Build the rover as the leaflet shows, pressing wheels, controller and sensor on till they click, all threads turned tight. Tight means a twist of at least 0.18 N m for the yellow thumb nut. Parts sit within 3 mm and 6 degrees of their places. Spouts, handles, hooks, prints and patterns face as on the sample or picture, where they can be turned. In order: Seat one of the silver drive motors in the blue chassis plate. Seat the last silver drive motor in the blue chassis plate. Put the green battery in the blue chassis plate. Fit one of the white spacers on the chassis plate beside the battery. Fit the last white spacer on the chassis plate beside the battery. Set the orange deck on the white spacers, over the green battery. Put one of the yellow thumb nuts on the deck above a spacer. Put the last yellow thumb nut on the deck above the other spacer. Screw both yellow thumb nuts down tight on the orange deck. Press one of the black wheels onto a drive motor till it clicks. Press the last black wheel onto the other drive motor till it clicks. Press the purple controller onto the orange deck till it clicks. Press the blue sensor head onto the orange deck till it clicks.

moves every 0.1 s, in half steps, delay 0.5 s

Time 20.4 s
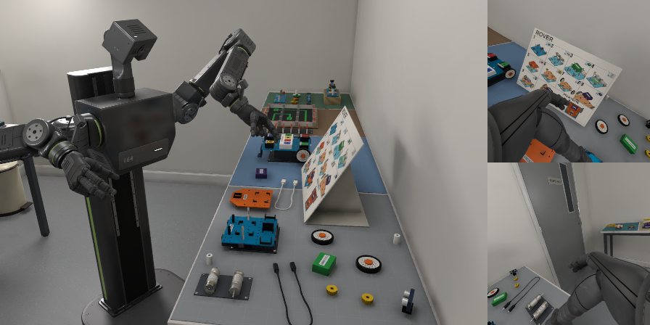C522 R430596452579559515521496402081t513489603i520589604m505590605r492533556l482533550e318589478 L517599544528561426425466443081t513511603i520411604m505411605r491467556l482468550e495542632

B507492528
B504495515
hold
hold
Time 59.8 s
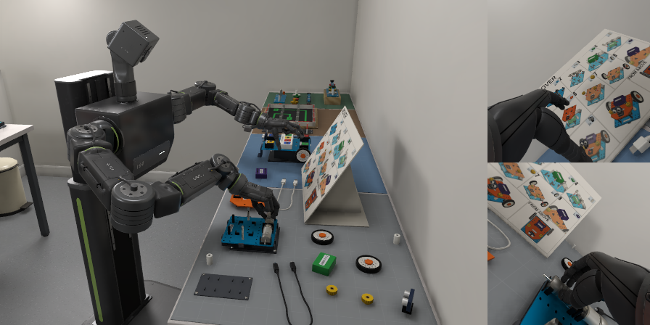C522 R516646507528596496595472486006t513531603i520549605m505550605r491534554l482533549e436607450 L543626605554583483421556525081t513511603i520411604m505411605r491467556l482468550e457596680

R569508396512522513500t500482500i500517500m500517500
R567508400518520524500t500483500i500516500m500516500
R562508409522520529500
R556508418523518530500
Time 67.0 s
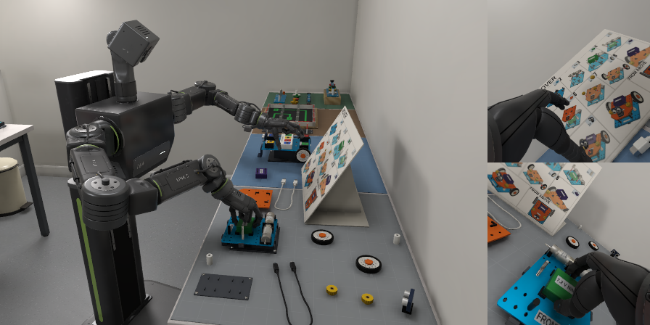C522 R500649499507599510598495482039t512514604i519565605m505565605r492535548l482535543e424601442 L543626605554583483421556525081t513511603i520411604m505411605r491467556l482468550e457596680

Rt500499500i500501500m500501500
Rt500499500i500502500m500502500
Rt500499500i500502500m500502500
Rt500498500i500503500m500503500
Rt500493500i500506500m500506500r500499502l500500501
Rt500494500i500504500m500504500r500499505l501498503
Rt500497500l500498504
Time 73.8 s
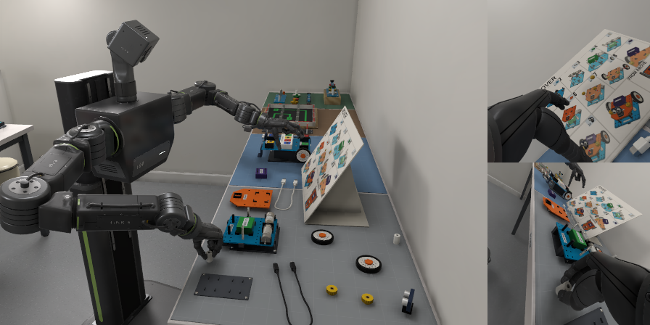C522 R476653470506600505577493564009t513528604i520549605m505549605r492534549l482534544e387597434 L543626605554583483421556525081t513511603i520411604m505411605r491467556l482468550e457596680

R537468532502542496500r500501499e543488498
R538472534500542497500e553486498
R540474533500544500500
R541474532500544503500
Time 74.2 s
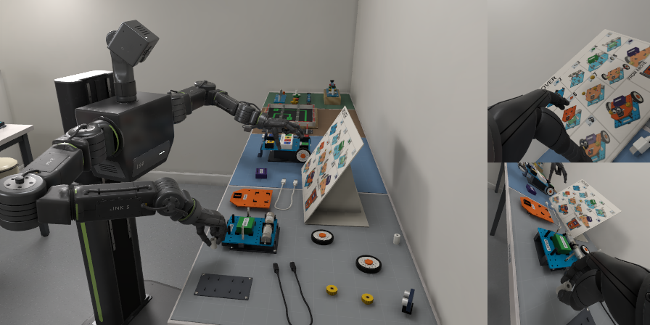C522 R479645473510599505587489547008t513528604i520549605m505549604r491535548l482535543e385596434 L542626605554583483421557525081t513511603i520411604m505411605r491467556l482468550e457596680

R541474532499544506500
R542474533499542506500
R538482531500540507500
R534494529500536507500
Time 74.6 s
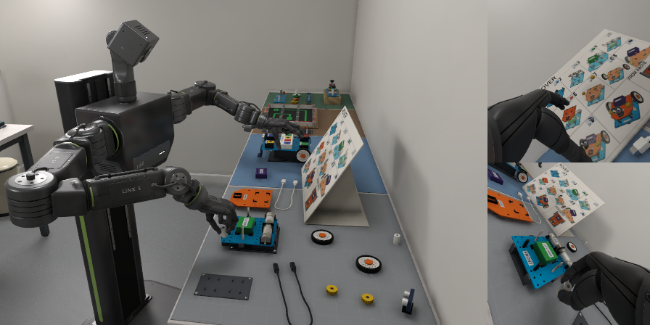C522 R486640478513599503596487524008t513528604i520549605m505549604r491536547l482535543e392594434 L543626605554583483421556525081t513511603i520411604m505411605r491467556l482468550e457596680

R526502521499528506500
hold
hold
hold
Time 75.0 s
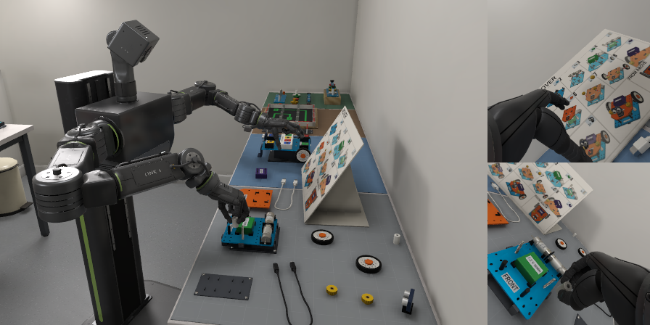C522 R494636483510600500600490499008t513528604i520549605m505549604r491536547l482535543e405592435 L543626605554583483421556525081t513511603i520411604m505411605r491467556l482468550e457596680

hold
R496506501
R496512501501500502500
R494514499t498509497
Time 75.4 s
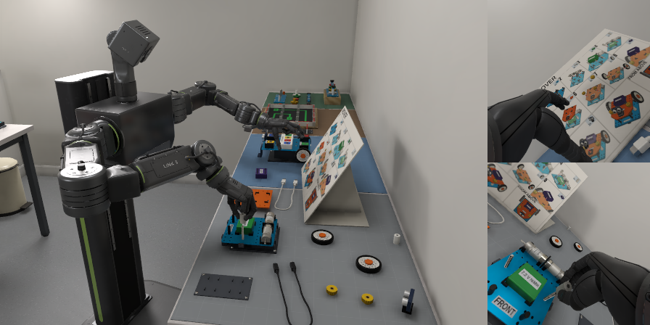C522 R498636486506600498599493484008t513528604i520549605m505549604r491536547l482535543e416591438 L543626605554583483421556525081t513511603i520411604m505411605r491467556l482468550e457596680

R496512498
R497510500
R497510500
R497510500
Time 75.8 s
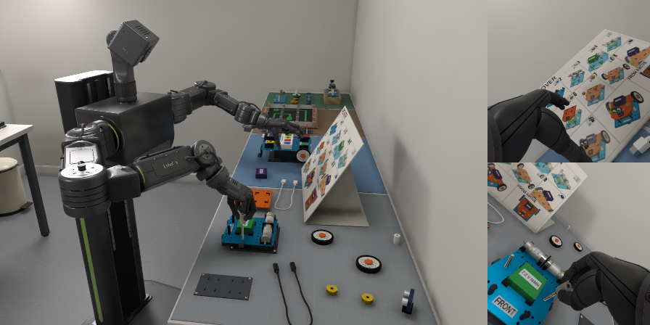C522 R498636487507600498598493484008t513528604i520549605m505549604r491536547l482535543e417591438 L543626605554583483421557525081t513511603i520411604m505411605r491467556l482468550e457596680

R497510500
R497508500
hold
Rt501509497
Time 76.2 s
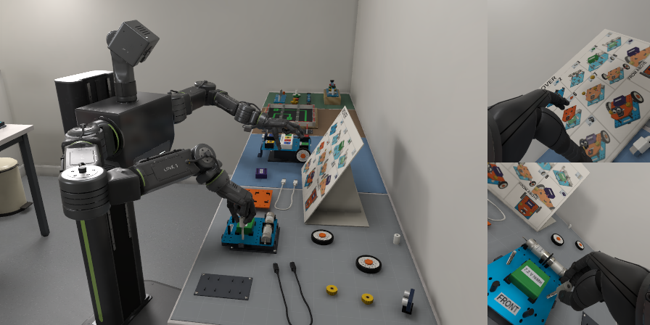C522 R497638487506600499599494484009t512528604i520549605m505549605r491536547l482535543e416593438 L543626605554583483421557525081t513511603i520411604m505411605r491467556l482468550e457596680

hold
hold
R497514500
R497528500
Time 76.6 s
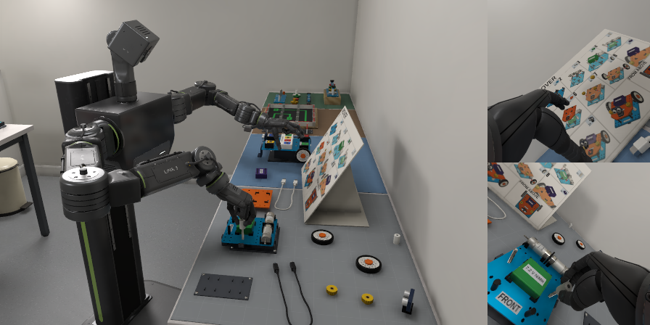C522 R497640487506600499599494484008t512528604i520549605m505549605r491536547l482535543e417593438 L543626605554583483421556525081t513511603i520411604m505411605r491467556l482468550e457596680

R497540500
R497542500e504512502
R497534500e505512504
R497522500e505508504
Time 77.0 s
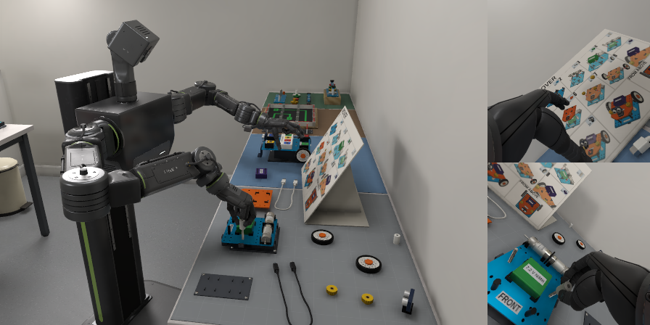C522 R497640487506600499599494484008t513528603i520549605m505549605r491536547l482535543e417594438 L543626605554583483421556525081t513511603i520411604m505411605r491467556l482468550e457596680

hold
hold
hold
Rt500506498i499496499m500496499
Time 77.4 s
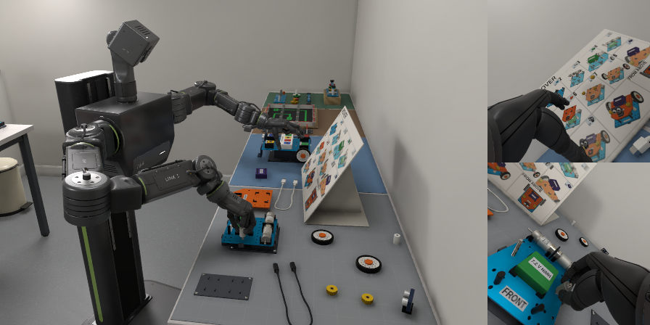C522 R497647487506600499599494484008t513528603i520549605m505549605r491536547l482535543e417596438 L543626605554583483421556525081t513511603i520411604m505411605r491467556l482468550e457596680

Rt500502500i500499500m500499500
Rt500499500i500501500m500501500
Rt500499500i500501500m500501500
Rt500498500i500502500m500502500
Rt500498500i500502500m500502500
Rt500495500i500507500m500507500r500499501l500499501
Rr500498503
Ri500505500r500499505l500498504
Rt500498501l500499503
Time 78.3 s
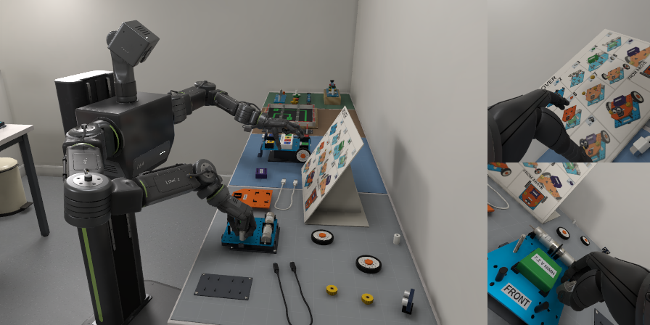C522 R497649487506600499599494484012t513526604i520551605m505551605r491536547l482535543e417597438 L543626605554583483421556525081t513511603i520411604m505411605r491467556l482468550e457596680

R499494498m500501500r500500502
R500466497r500500502l501500501
R506436495500498497500t500499500l501500501
R529416486499494488500r500500502l500500501
R554416472497492480500t500497500i500503500m500502500r500500502l500500501
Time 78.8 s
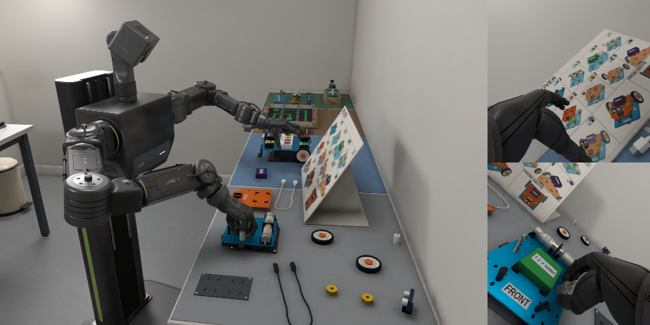C522 R497649487506600499599494484023t513522604i520557605m505558605r492534550l482534545e417597438 L543626605554583483421556525081t513511603i520411604m505411605r491467556l482468550e457596680

R573436460496490468500m500503500l500500501e500488500
R580462457496490461500m500502500r500500502l500500501e502504499
R576486458495492456500r500500501l500500501
R568498461497492452500l500500501
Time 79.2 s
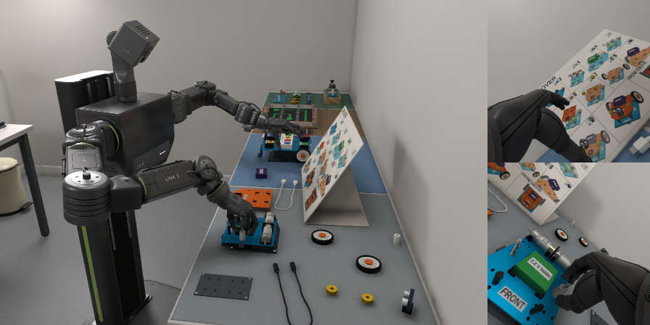C522 R498644486506600499599494484025t513520605i520558605m505559605r492534553l482533547e417595438 L543626605554583483421556525081t513511603i520411604m505411605r491467556l482468550e457596680

R558502467496494451500
R548506471497494452500l501500501
R531506482498496467500
hold
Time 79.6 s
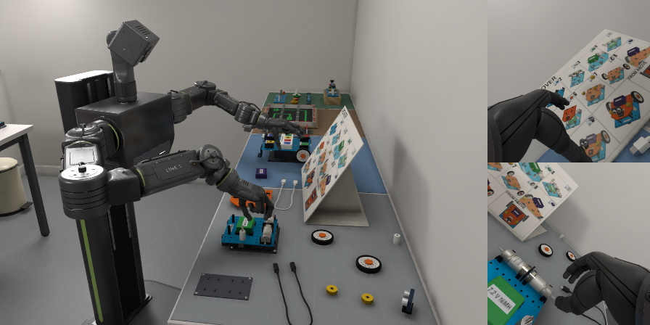C522 R508633482519598498598481489030t512518605i520561605m505561605r492534555l482533548e417592438 L543626605554582483421557525081t513511603i520411604m505411605r491467556l482468550e457596680

hold
hold
hold
B503499504
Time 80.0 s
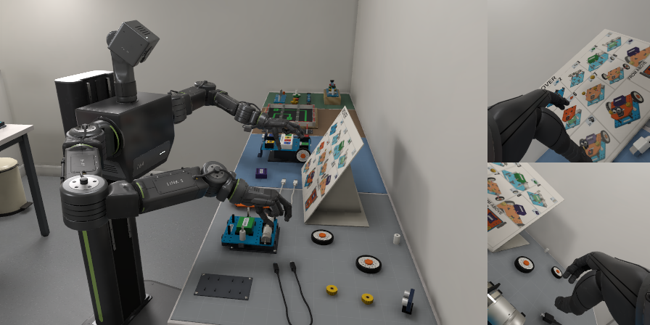C522 R522632475547588497588453494031t512518605i520561605m505561605r492534555l482533549e416600438 L543626605554583483421556525081t513511603i520411604m505411605r491467556l482468550e457596680

B514497516
B528494532
B540492546
B548490555
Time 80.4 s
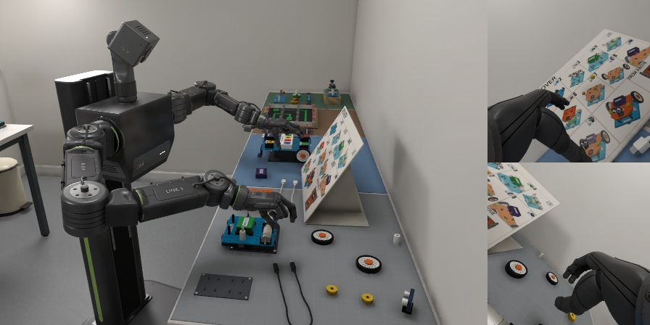C522 R524633473554584497584446495031t512518605i520561605m505561605r492534555l482533550e415603438 L543626605554583483421557525081t513511603i520411604m505411605r491467556l482468550e457596680

B550490557
B546491553
B537493543
B525495529
